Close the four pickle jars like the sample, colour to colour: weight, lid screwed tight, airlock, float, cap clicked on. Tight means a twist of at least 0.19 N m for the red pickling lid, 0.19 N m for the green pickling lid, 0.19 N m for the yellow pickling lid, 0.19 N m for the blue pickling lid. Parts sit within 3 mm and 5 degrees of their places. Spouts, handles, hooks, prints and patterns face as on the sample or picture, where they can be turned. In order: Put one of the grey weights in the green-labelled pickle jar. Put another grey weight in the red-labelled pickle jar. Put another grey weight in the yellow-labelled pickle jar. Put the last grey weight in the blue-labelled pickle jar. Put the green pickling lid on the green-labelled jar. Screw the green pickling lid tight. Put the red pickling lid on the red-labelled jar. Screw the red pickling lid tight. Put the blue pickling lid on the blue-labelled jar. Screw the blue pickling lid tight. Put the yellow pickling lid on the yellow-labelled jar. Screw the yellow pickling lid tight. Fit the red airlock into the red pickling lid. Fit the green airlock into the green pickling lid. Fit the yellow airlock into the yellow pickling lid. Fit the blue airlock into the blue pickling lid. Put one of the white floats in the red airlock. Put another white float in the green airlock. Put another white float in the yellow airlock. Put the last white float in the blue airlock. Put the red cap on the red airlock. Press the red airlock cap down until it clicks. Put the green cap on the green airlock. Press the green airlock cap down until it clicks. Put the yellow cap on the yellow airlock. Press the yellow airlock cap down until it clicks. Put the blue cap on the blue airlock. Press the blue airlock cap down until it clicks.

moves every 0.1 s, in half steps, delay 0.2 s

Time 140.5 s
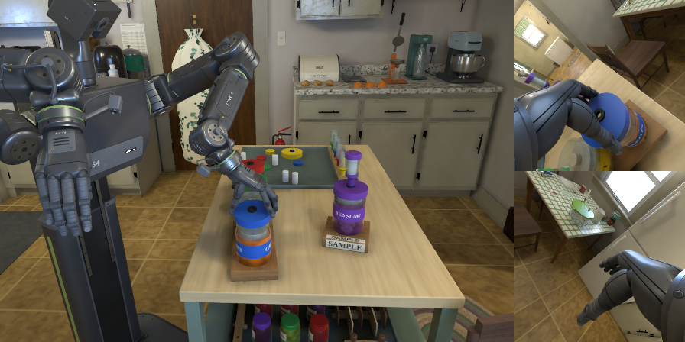C523 R436561370500600500532500405081t513490603i518589604m503590605r489590602l476588586e352514383 L496604442500600500401500516080t513511603i518412605m503413605r489417603l477419589e487523511

L500504502484500504500
L500508504486500502500
L500514502490500502500
L500518502
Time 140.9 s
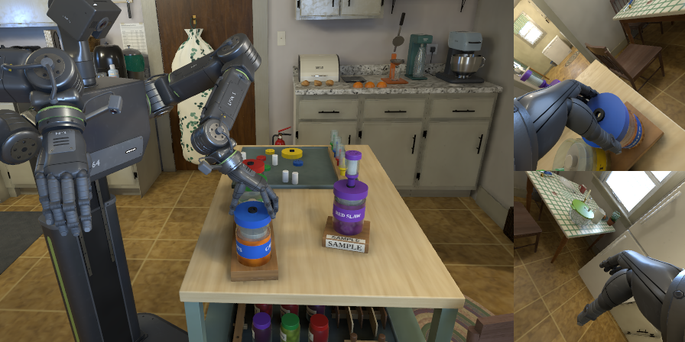C523 R436561370500600500532500405081t513490603i518589604m503590605r489590602l476588586e352514383 L496605442498600493401499516080t513510603i518412605m503413605r490416602l477419589e489525514

L500520502500500500500t498486503r501503501
L500514500510500498500
L498508498518500496500e487496462
L498502498518500496500
